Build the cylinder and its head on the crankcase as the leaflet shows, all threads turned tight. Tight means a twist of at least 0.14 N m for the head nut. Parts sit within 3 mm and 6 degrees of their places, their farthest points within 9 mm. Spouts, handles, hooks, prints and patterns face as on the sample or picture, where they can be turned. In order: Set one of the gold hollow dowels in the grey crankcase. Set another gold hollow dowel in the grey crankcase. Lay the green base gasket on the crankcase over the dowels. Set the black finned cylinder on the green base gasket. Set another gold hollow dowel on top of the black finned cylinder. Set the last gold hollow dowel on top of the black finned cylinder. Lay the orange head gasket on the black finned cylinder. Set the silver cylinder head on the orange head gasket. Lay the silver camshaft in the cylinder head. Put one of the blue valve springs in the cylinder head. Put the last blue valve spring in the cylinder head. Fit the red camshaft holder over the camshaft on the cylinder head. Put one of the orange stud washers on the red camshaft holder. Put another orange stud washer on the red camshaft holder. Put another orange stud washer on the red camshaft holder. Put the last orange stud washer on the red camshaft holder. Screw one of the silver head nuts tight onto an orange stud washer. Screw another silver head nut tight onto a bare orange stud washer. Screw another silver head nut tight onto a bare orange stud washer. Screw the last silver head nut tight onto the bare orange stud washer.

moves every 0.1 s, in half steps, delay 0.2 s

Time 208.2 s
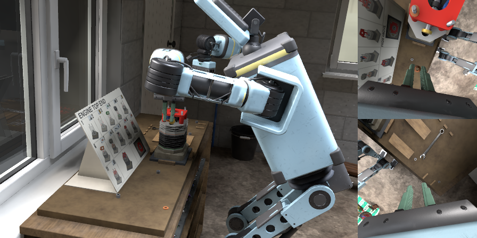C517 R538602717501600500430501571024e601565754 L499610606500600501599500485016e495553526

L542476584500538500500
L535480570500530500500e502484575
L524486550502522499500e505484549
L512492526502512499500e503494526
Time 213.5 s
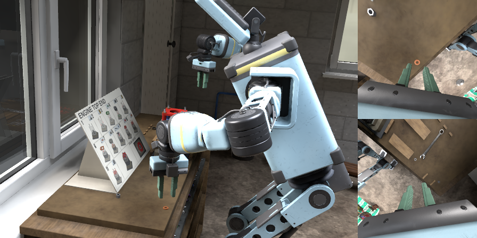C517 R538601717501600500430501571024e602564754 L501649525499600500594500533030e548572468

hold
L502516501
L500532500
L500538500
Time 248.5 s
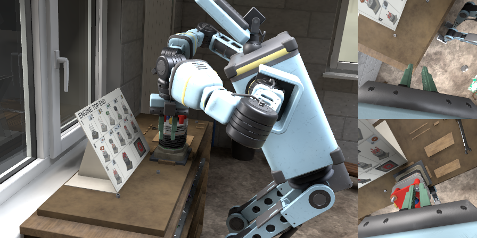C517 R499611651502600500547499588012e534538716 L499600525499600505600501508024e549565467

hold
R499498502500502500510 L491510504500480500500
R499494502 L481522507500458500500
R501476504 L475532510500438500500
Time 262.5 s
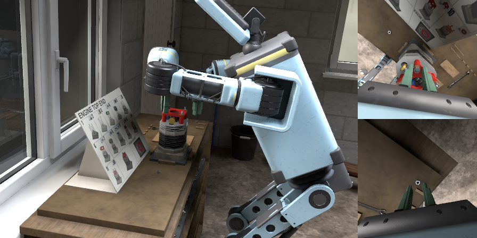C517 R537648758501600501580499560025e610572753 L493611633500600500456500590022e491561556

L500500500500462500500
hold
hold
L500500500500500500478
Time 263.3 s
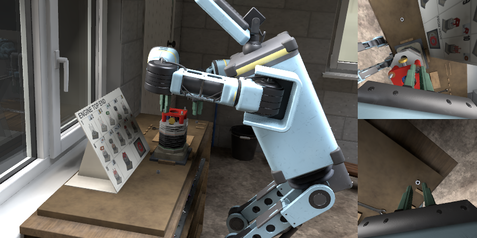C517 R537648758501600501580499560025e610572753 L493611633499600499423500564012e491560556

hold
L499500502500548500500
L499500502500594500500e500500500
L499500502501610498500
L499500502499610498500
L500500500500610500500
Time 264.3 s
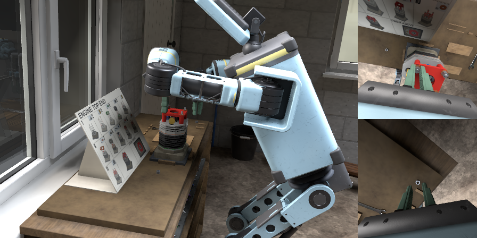C517 R537648758501600501580499560025e610572753 L493611633499600500530501595012e491562556

L500500500501610498500e500500500
L500500500501610498500
L500500500500612500500
L500500500498612499500
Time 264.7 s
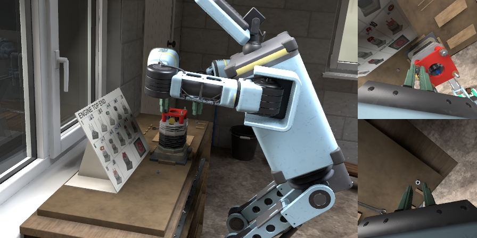C517 R537648758501600501580499560025e610572753 L493611633499600500591501542012e491563556

L500498500498610499500
L498498501500610500500
L498498501501610498500
L498498501499610498500
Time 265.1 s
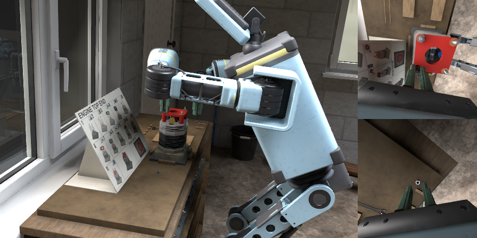C517 R537649758501600501580499560025e610572753 L493611633499600499592501461012e491564556

L498498501500610500500
L498498501500610500500e500496500
L498498501500610500500
L498498501500610500500
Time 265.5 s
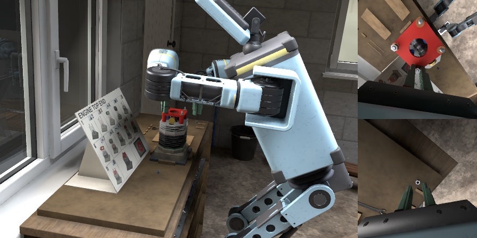C517 R537648758501600501580499560025e610572753 L493611633499600500533500405012e491565556

L498498501498610499500
L498498501498610499500
L498498501500608500500
L498498501500590500500
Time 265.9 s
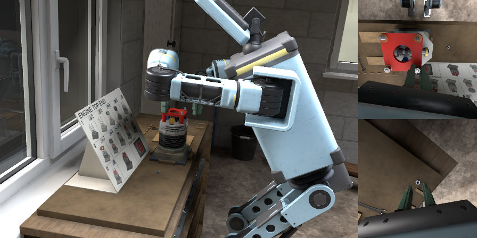C517 R537648758501600501580499560025e610572753 L493611633499600500452499412012e491565556

L498498501500566500510
L498498501500538500500
hold
L502500501
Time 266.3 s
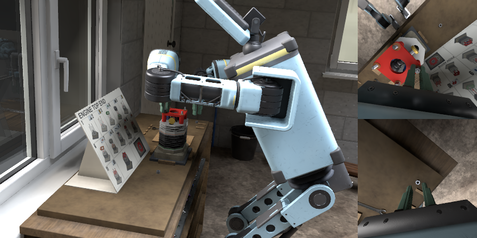C517 R537648758501600501580499560025e610572753 L493611633499600500408499461018e491566556

L502500501500492500500
L500500500500454500500
L500500500500412500500e501490498
L500500500500394500500
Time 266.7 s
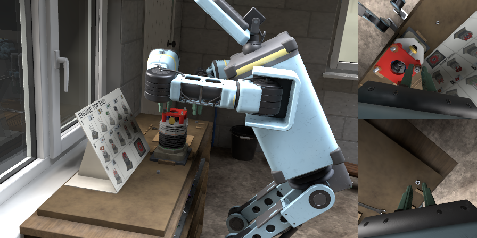C517 R537648758501600501580499560025e610572753 L493611633499600500407499464022e491566557

L500500500500390500500
L500500500500390500500
L500500500499388502500
L500500500499388502500
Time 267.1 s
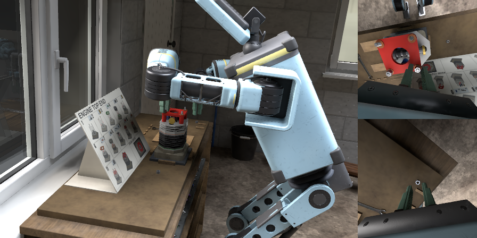C517 R537649758501600501580499560025e610571753 L493611633500600499455499411022e491565557

L500500500502390501500
L500500500502390501500
L501500498500390500500
L500500500500390500500
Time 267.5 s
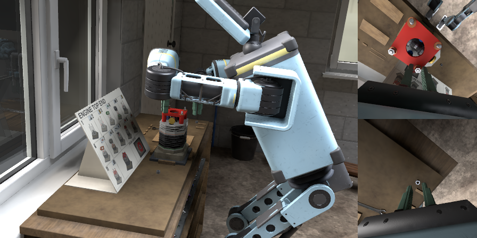C517 R537649758501600501580499560025e610571753 L493611633499600499536500407022e491564557

L500500500499390502500
L500500500499390502500
L500500500502390501500e501488498
L500500500502390501500
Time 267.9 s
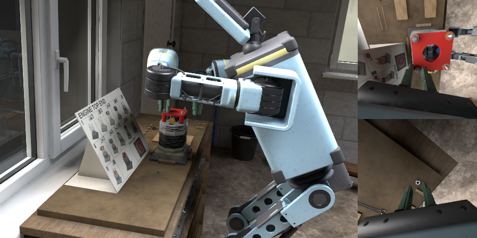C517 R537648758501600501580499560025e610571753 L493611633499600499593500464022e491564556

L500500500500390500500
L500500500500390500500
L500500500499388502500
L500500500499388502500
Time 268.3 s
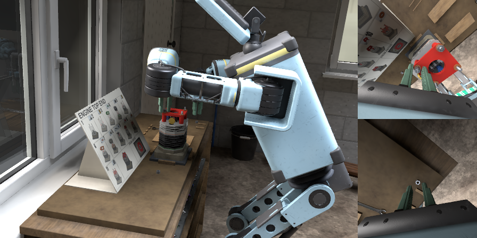C517 R537648758501600501580499560025e610571753 L493611633500600500590501544022e491562556

L500500500500390500500
L500500500500390500500
L500500500499390502500
L500500500499390502500
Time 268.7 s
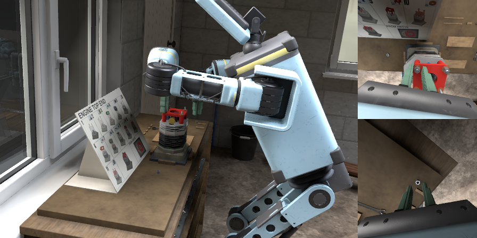C517 R537648758501600501580499560025e610571753 L493611633500600499527501596022e491561556

L500500500502392501500
L500500500502412501500
L500500500500434500500
L500500500500462500500
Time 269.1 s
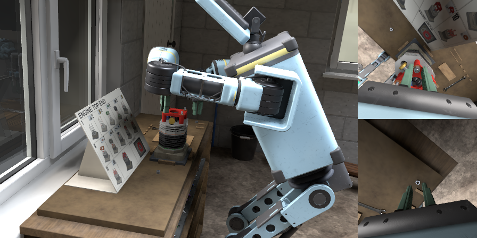C517 R537649758501600501580499560025e610571753 L493611633499600500447500585022e491560556

hold
hold
L500500500500500500478
hold
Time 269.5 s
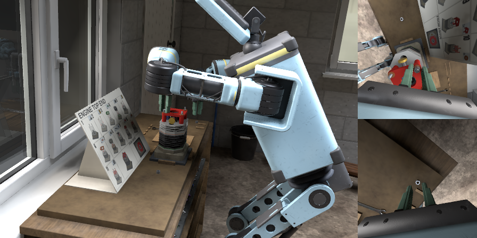C517 R537648758501600501580499560025e610571753 L493611633499600500423500564022e491560556

hold
hold
hold
hold
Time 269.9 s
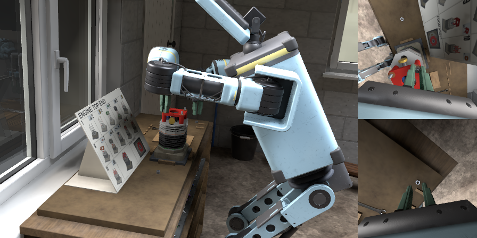C517 R537648758501600501580499560025e610571753 L493611633499600500423500564012e491560556

L500500500500548500500
L499500502500594500500
L499500502498608499500
L499500502498610499500e500502500
L500500500500610500500
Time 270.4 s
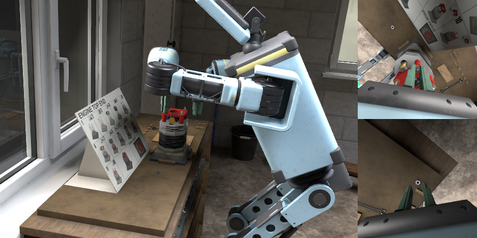C517 R537648758501600501580499560025e610571753 L493611633499600500459500591012e491561556

L500500500500610500500
L500498500499610498500
L499498502499610498500
L499498502500610500500
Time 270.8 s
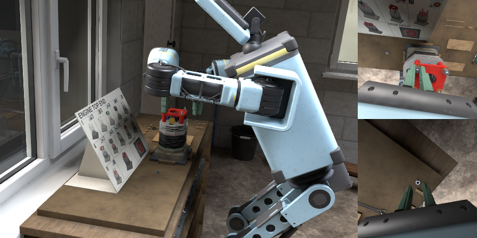C517 R537648758501600501580499560025e610571753 L493611633499600500540501592012e491562556

L499498502500610500500
L500498500500610500500e500498500
L500498500500612500500
L500498500500610500500
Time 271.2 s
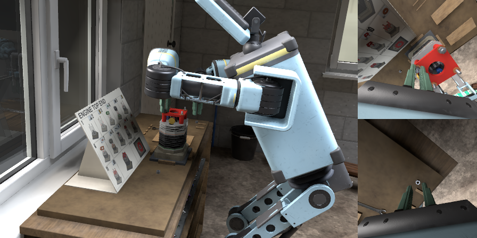C517 R537648758501600501580499560025e610571753 L493611633499600499595501533012e491563556

L499498502501610498500
L499498502499610498500
L498498501498610499500
L498498501500610500500
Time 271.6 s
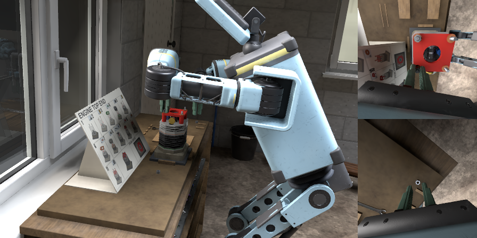C517 R537648758501600501580499560025e610571753 L493611633499600500588500452012e491564556

L498498501500610500500
L498498501500610500500e500496500
L498498501499610498500
L498498501498610499500
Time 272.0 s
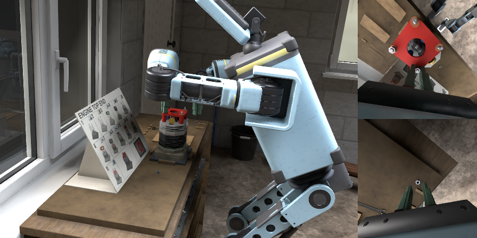C517 R537648758501600501580499560025e610571753 L493611633499600500523500403012e491565556

L498498501500610500500
L498498501500612500500
L498498501500608500500
L498498501500590500500
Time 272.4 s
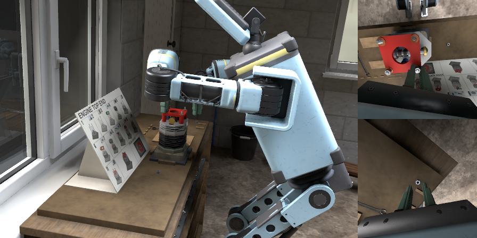C517 R537648758501600501580499560025e610572753 L493611633500600500444500417012e491565556

L498498501500568500510
L498498501499536502500
L499498502499512502500
L502500501
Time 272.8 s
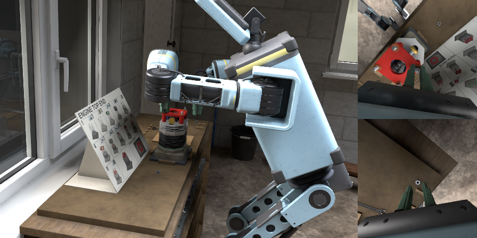C517 R537648758501600501580499560025e610572753 L493611633500600500407500464020e491566556

L501500498498492499500
L500500500500454500500
L500500500500412500500
L500500500500394500500e501492498
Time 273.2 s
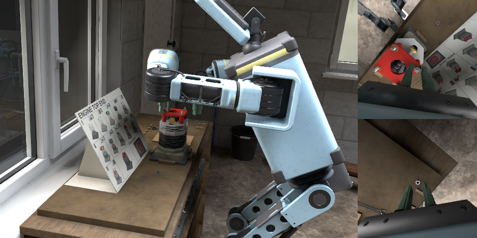C517 R537648758501600501580499560025e610572753 L493611633499600499409499460022e491566557

L500500500500390500500
L500500500502390501500
L500502500501390502500
L500500500499390502500
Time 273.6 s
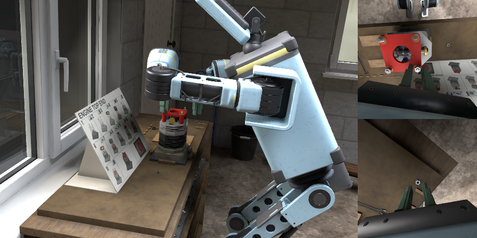C517 R537649758501600501580499560025e610571753 L493611633500600499465499406022e491565557

L500500500500390500500
L500500500500390500500
L500500500500390500500
L500500500502390501500
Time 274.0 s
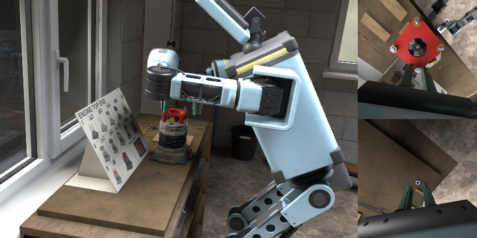C517 R537649758501600501580499560025e610571753 L493611633499600499545500411022e491565557

L500500500501390502500e500490494
L500500500499390502500
L500498500500390500500
L500500500500388500500
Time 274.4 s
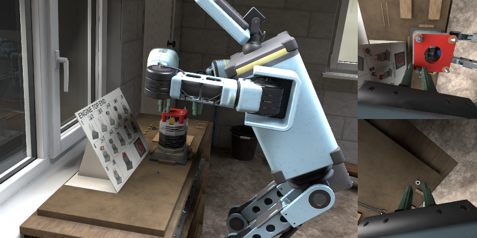C517 R537649758501600501580499560025e610572753 L493611633499600500596501474022e491564556

L500500500500388500500
L500500500499390502500
L500500500499390502500
L500500500501390502500
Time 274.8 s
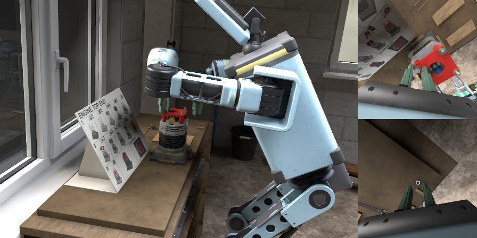C517 R537648758501600501580499560025e610572753 L493611633500600499584501554022e491563556

L500500500502398501500
L500500500500434500500
L500500500500474500500
hold
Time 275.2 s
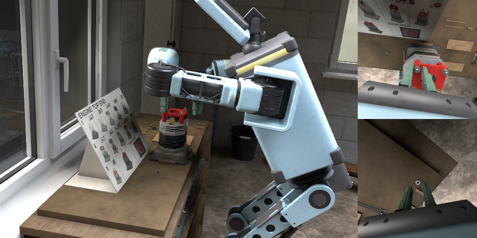C517 R537648758501600501580499560025e610572753 L493611633499600500523500597022e491562556

L500500500500500500500
L500500500500500500478
hold
hold
hold
